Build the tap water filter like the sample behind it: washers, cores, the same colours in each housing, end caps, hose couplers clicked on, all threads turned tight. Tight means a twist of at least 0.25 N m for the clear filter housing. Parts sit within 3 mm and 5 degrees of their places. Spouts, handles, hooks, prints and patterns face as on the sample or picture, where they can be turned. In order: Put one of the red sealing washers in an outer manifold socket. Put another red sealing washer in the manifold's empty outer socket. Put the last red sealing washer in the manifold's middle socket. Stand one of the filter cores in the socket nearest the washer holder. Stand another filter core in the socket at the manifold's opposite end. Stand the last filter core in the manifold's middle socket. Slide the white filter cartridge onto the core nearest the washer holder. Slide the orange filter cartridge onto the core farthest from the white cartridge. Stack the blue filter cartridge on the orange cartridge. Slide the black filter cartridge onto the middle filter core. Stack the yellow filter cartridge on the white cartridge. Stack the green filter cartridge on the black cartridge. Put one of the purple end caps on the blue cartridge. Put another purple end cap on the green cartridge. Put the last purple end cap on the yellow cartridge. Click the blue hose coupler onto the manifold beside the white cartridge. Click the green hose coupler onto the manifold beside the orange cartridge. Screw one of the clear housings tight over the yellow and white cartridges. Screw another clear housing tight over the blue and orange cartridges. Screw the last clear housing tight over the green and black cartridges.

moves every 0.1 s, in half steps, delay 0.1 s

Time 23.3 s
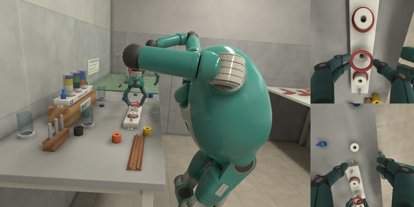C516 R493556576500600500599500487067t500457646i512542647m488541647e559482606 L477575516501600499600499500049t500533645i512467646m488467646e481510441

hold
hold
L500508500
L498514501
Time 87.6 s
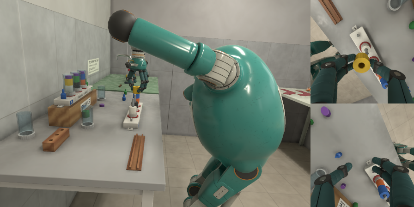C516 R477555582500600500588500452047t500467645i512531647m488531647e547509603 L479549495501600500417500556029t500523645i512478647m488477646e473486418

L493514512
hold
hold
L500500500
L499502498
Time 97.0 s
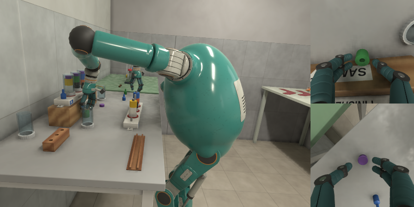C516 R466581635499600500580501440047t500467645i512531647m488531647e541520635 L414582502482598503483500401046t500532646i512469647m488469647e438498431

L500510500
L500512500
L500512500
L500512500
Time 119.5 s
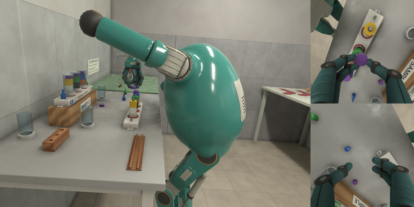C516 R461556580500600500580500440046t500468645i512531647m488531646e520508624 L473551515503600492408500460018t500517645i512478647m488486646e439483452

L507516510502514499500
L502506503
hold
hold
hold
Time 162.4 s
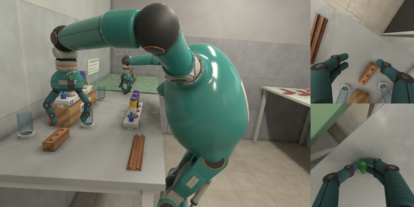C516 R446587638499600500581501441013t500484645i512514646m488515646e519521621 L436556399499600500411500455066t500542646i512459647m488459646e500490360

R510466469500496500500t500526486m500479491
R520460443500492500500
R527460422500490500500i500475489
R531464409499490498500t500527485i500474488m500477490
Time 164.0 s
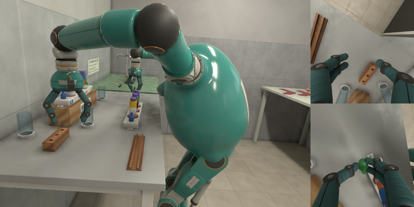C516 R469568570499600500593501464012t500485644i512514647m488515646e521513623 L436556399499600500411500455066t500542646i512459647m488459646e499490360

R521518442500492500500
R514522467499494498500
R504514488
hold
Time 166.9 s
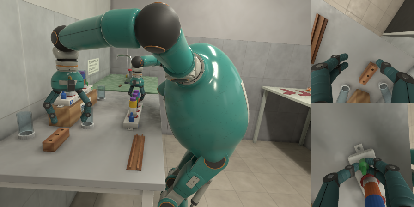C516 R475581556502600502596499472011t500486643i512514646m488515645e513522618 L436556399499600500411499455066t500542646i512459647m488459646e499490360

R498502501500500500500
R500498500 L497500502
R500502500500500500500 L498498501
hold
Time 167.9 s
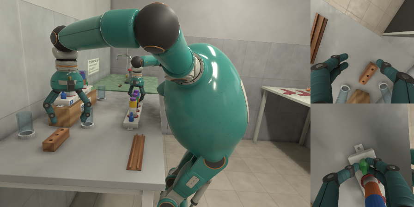C516 R475581556502600502596498472011t500487643i512515646m488515645e513522618 L435556399499600500411500455066t500542646i512459647m488459646e500490360

hold
R502494499t500518491i500482493m500484494 L490500507500498500500
Rt500501500i500499500m500499500 L474498515500494500500
R502492499t500499500i500501500m500501500 L454498528500490500500
R502488499t500498500i500503500m500503500 L437498540500488500500
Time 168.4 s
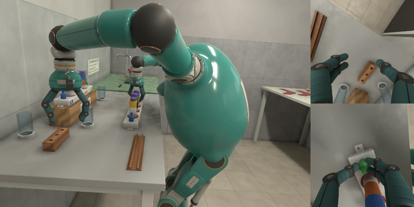C516 R475581556502600502596498472013t500485643i512516647m488516646e513522618 L433556401499600500412500453066t500542646i512459647m488459646e497491361

R500478500t500498499i500503499m500504499 L421498548500488500500
R498466501501498497500t500493500i500510500m500508500 L411496555500488500500
R493450504501494497500t500482501i500518499m500516500 L408496557500486500500
R481438508500484500500t500477502i500522500m500521501 L408500557500486500500e415514564
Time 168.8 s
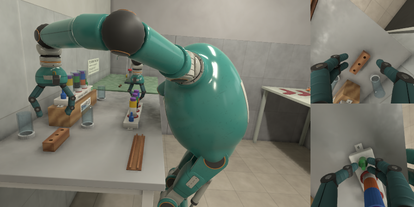C516 R475576556503600502596498472022t500481644i512520647m488520646e512519618 L417555411500600500416500445066t500542646i512459647m488459646e479494369

R457436519498460501500 L408500557501488502500e420510571
R432442531498434501500i500509500 L408502557499488503500
R416456540498420501500i500503500 L410508556498486501500
R408466543498416501500 L410512556500486500500
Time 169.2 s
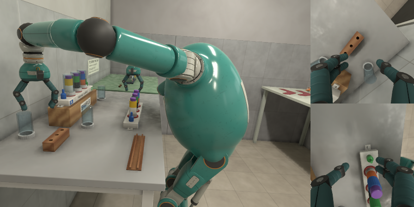C516 R467563560502600502600498501064t500459646i512541647m488540647e511513617 L397555423500600501422500437066t500542646i512459647m488459646e461497384

R405474545498414501500t500499500 L415516550501488502500
R403480546499414503500 L427522542499488503500
R403486546501414502500 L450526529499490503500
R403492546501414502500 L472526516499492503500
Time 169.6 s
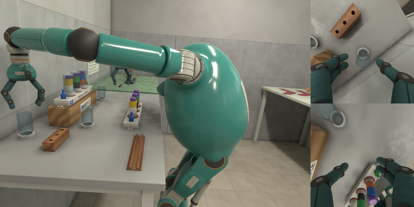C516 R446556569501600501580499559066t500458646i512541647m488541647e504513613 L379558434501600501428501430066t500542646i512459647m488459646e448502404

R402498544498414501500 L489516502
R404504543498414501500 L497506499
R410514541499414503500
R421522536499418503500 L500500500
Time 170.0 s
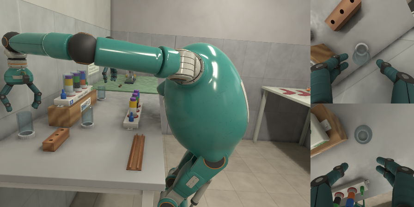C516 R425555579501600500530500595066t500458646i512541647m488541647e494512603 L376562436500600501431500428066t500542646i512459647m488459646e446505409

R444526528501432502500
R470526516501450502500
R487518506501472502500
hold
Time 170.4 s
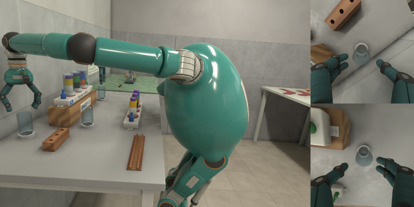C516 R414559584500600499484501599066t500458646i512541647m488541647e486513594 L376562436499600501431500428066t500542646i512459647m488459646e446505408

hold
hold
L500516500t500495500i500505500m500505500
L501534502
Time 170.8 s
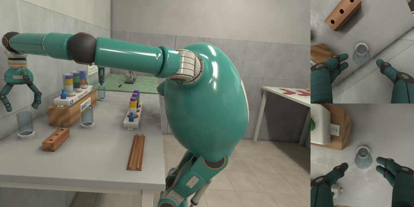C516 R413561584500600499476501597066t500458646i512541647m488541647e486513594 L376562436499600501431500428066t500542646i512459647m488459646e446504408

L501544502t500495500i500505500m500505500
L500544500t500495500i500505500m500505500
L500532500502502499500t500495500i500505500m500505500
L500520500t500495500i500505500m500505500
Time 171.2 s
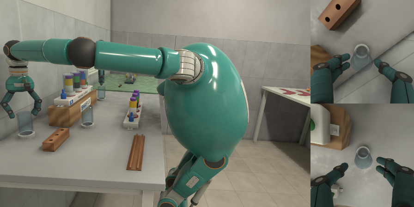C516 R413561584500600499477501597066t500458646i512541647m488541647e486513594 L376570436499600501431500428056t500537646i512464647m488464646e446508408

L500506500500500500500t500495500i500505500m500505500
L501502502t500495500i500505500m500505500
L500500500t500499500i500501500m500505500
L500498500t500497499i500502499m500502499
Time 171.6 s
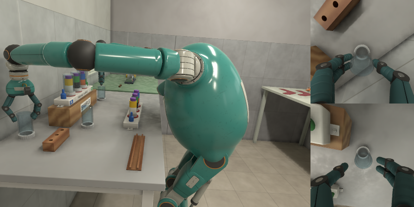C516 R413561584500600499477501597066t500458646i512541647m488541647e486513594 L376572436500600501431501428046t500532646i512469647m488469647e445510408

L500488500t500489497i500508498m500507498
L504472502t500482495i500513497m500511497
L516450509500504500500t500480494i500515497m500514497
L532436519500508500500
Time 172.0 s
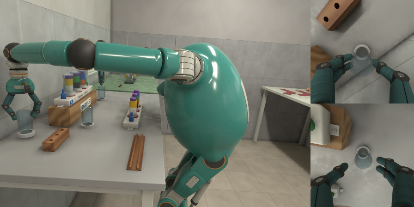C516 R413561584500600499477501597066t500458646i512541647m488541647e486513594 L376571436500600501431500428044t500531645i512470646m488470646e446508408

L552432530500512500500m500514497
L567436539500512500500i500516496
L576442545500512500500
L582450546501512497500e519464475
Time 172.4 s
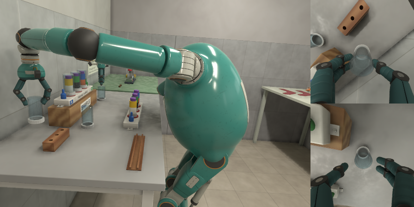C516 R413561584500600499477501597066t500458646i512541647m488541647e486513594 L386556443499600501425500434042t500530645i512470647m488471646e449500401

L586456548501512497500
L587462550502512499500
L588464552502512499500
L588468552499512498500
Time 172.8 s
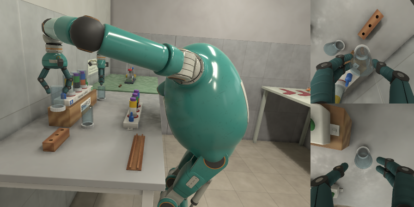C516 R413561584500600499477501597066t500458646i512541647m488541647e486513594 L402547452500600500420500440042t500530645i512470647m488471646e454494396

L588470552499512498500
L591474552501512497500
L591476552502512499500
L591478552502514499500
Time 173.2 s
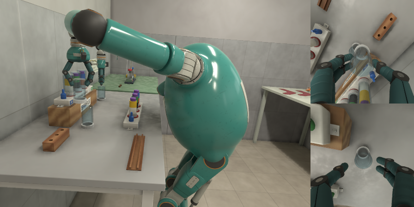C516 R413561584500600499477501597066t500458646i512541647m488541647e486513594 L421540463499600500415499447042t500530645i512470647m488471646e455490396

L591480552501514497500e493476526
L589482553501512497500e492474534
L591484552500512500500
L593488553500512500500
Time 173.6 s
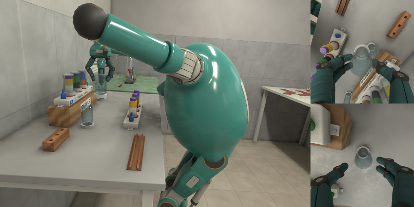C516 R413561584500600499477501597066t500458646i512541647m488541647e486513594 L443535475500600500410500457042t500530645i512470647m488471646e454485401

L592492554501512497500
L592494554501512497500
L586500548502512499500
L574506542500512500500
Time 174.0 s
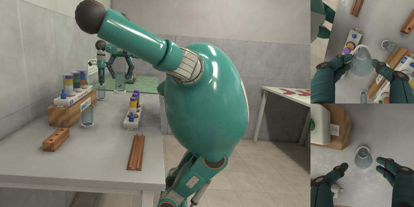C516 R413561584500600499477501597066t500458646i512541647m488541647e486513594 L463534487500600500406500465042t500530645i512470647m488471646e451481413

L554514531502510499500
L532516519502508499500
L514512507
hold
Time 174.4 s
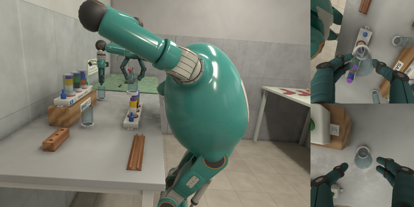C516 R413561584500600499477501597066t500458646i512541647m488541647e486513594 L475536494500600500404500471042t500530645i512470647m488471646e449479423

hold
hold
L500510500e501498502
L500520500
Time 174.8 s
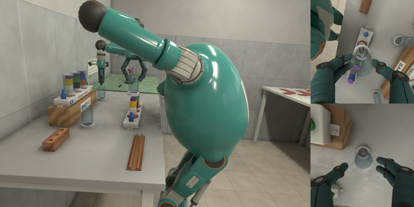C516 R413561584500600499477501597066t500458646i512541647m488541647e486513594 L476537494500600500404500472042t500530645i512470647m488471646e449480424

L502522499
L502524499
L500528500
L500536500
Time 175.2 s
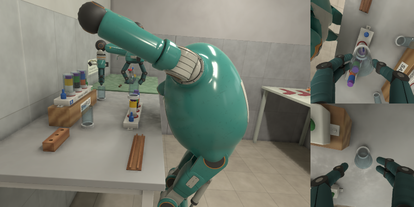C516 R413561584500600499477501597066t500458646i512541647m488541647e486513594 L476541494500600500404500472042t500530645i512470647m488471646e448481424

L500548500
L500556500
L500554500
L500550500
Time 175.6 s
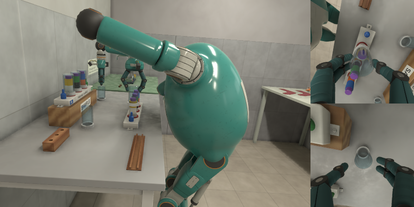C516 R413561584500600499477501597066t500458646i512541647m488541647e486513594 L476551494500600500404500472042t500530645i512470647m488471646e446486425

L500538500
L502526499
L500516500
L500514500
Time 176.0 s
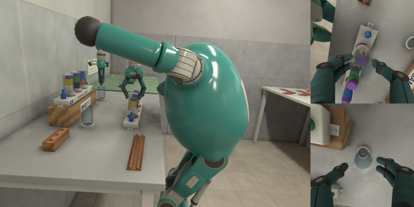C516 R413561584500600499477501597066t500458646i512541647m488541647e486513594 L476559494500600500404500472042t500530645i512470647m488471646e444491426

L500510500
L500506500
hold
hold
L500504500500544500500e501500504
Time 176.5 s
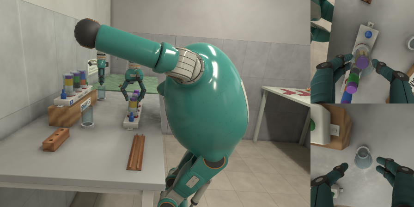C516 R413561584500600499477501597066t500458646i512541647m488541647e486513594 L476562494500600500404500472042t500530645i512470646m488471646e444493427

L500504500498586501500
L501504502498604501500
L501504502500606500500
L500504500500606500500
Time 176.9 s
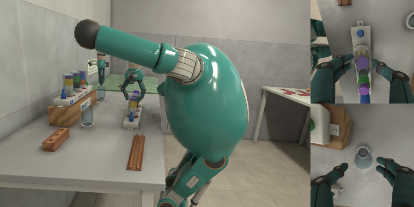C516 R413561584500600499477501597066t500458646i512541647m488541647e486513594 L476562494500600500402500521042t500530645i512470646m488471646e444494427

L501504502500608500500
L501504502500608500500e498512504
L501504502500608500500
L501504502501608502500
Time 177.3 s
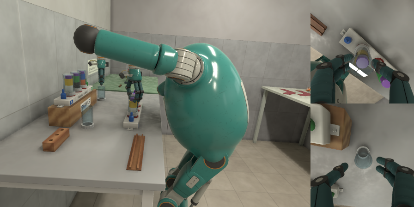C516 R413561584500600499477501597066t500458646i512541647m488541647e486513594 L476562494500600499445501584042t500530645i512470646m488471646e443497427

L501504502501606502500
L503504501500608500500e497510499
L503504501500608500500
L503504501502606499500
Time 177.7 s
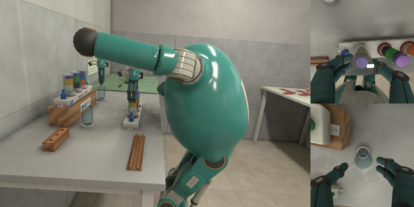C516 R413561584500600499477501597066t500458646i512541647m488541647e486513594 L476562494499600500511500599042t500530645i512470646m488471646e442500428

L502504499502606499500
L502504499500608500500
L502504499500608500500e498510501
L502504499500606500500
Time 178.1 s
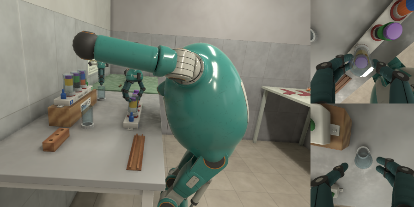C516 R413561584500600499477501597066t500458646i512541647m488541647e486513594 L476563494499600500584501555042t500530645i512470646m488471646e442503428

L502504499500608500500
L502504499500608500500
L502504499499608498500
L500504500499608498500e500508500
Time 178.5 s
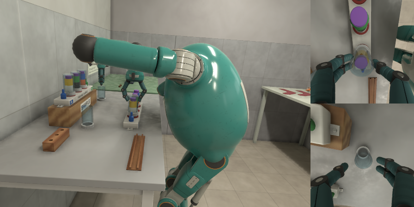C516 R413561584500600499477501597066t500458646i512541647m488541647e486513594 L476563494499600500600501490042t500530645i512470646m488471646e442505427

L500504500500606500500
L500504500500608500500
L500504500500608500500
L500504500500606500500
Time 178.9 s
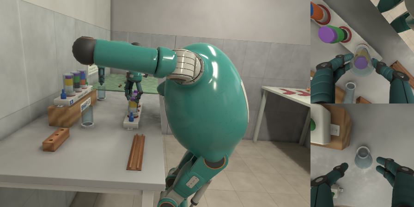C516 R413561584500600499477501597066t500458646i512541647m488541647e486513594 L476563494499600500564501423042t500530645i512470646m488471646e442507427

L500504500500598500500
L500504500498564501500
L500504500497526499500
L500504500499506498500
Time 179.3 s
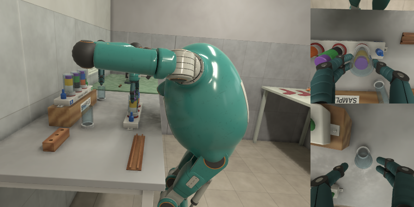C516 R413561584500600499477501597066t500458646i512541647m488541647e486513594 L476563494499600500494500400042t500530645i512470646m488471646e441509427

hold
L500500500500500500500
hold
hold
hold
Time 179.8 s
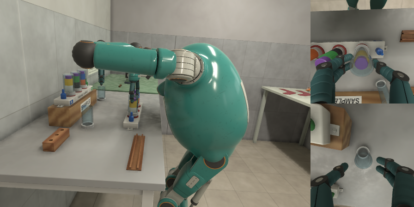C516 R413561584500600499477501597066t500458646i512541647m488541647e486513594 L476563494500600500492500400042t500530645i512470646m488471646e441510427

L500502500500498500500t500485496i500513497m500512497
L502504499500490500500t500494499i500506499m500505499
L502504499500468500500t500501500i500499500m500499500
L502504499500444500500t500502500i500498500m500498500
L503504501499420498500t500503500i500497500m500497500
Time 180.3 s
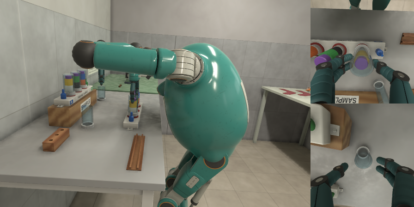C516 R413561584500600499477501597066t500458646i512541647m488541647e486513594 L476563494500600500498500400043t500531645i512470646m488471646e441510427

L503502501499404498500t500503500i500496500m500497500e501490502
L500500500500396500500i500497500
L500500500500396500500m500498500
L501500502500394500500t500501500
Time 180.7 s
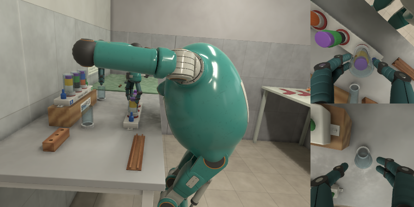C516 R413561584500600499477501597066t500458646i512541647m488541647e486513594 L477563494500600500563500422051t500534645i512466646m488467646e442508427

L501500502500394500500t500501500e500484500
L501500502500394500500
L500500500500396500500
L498500501500396500500
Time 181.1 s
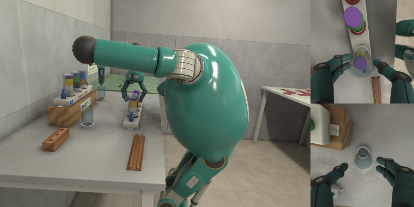C516 R413561584500600499477501597066t500458646i512541647m488541647e486513594 L477563494500600500599500489053t500535645i512466646m488466646e442506428

L498500501500396500500e501486502
L501500502500394500500
L501500502500396500500
L500500500499396498500
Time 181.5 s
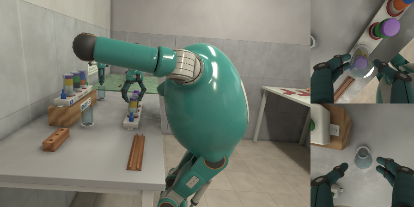C516 R413561584500600499477501597066t500458646i512541647m488541647e486513594 L477563494499600500578501562053t500535645i512466646m488465646e442503428

L498500501500396500500e502488499
L498500501500394500500
L498500501500394500500
L497502499500396500500e502486496
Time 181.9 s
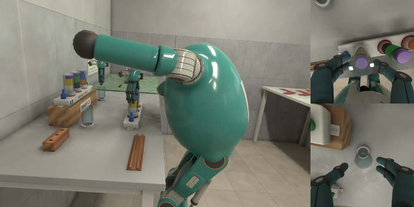C516 R413561584500600499477501597066t500458646i512541647m488541647e486513594 L476563494499600500523500597053t500535645i512466646m488465646e442501428

L497500499500396500500
L499498498500396500500
L499500498500394500500
L499500498500394500500e502484496
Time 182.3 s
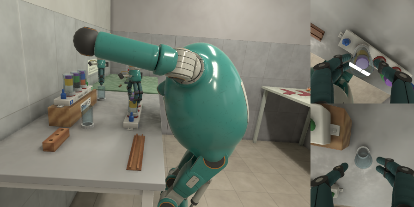C516 R413561584500600499477501597066t500458646i512541647m488541647e486513594 L476563494500600500440500580053t500535645i512466646m488465646e443499428

L500500500500394500500
L500500500500396500500
L502500499500396500500
L501500497500396500500e503484498
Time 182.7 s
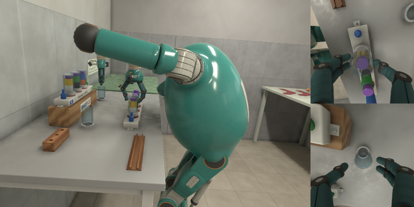C516 R413561584500600499477501597066t500458646i512541647m488541647e486513594 L476563494500600500401500515053t500535645i512466646m488465646e443496427

L499500498500402500500
L500500500500438500500
hold
hold
